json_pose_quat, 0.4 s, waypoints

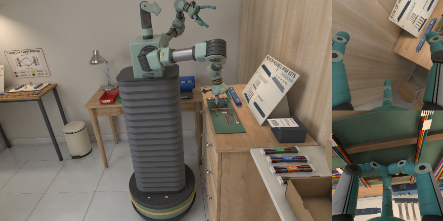R 457 -126 962, 21 1 -98, 61 78 14, 1, tips 0 -6 131, 9 3 133, -9 4 133. L 408 248 1429, 77 -40 -49, -56 -79 -25, 142, tips 0 82 147, 71 -41 147, -71 -41 147. Base. Camera 228 -1411 1588, -9 89 -45, 99 5 -9
{"right": {"position": [0.457, -0.126, 0.962], "rotation": [0.098, 0.330, 0.938, 0.040], "gripper": 0.001, "thumb": [0.000, -0.006, 0.131], "index": [0.009, 0.003, 0.133], "middle": [-0.009, 0.004, 0.133]}, "left": {"position": [0.408, 0.248, 1.429], "rotation": [0.046, 0.801, -0.324, 0.502], "gripper": 0.142, "thumb": [0.000, 0.082, 0.147], "index": [0.071, -0.041, 0.147], "middle": [-0.071, -0.041, 0.147]}, "base": [0.000, 0.000, 0.000]}

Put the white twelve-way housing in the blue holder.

{"right": {"position": [0.443, -0.131, 0.962], "rotation": [0.091, 0.188, 0.977, 0.053], "gripper": 0.000, "thumb": [0.000, -0.002, 0.128], "index": [-0.002, -0.001, 0.125], "middle": [0.001, -0.001, 0.125]}, "left": {"position": [0.408, 0.247, 1.430]}}
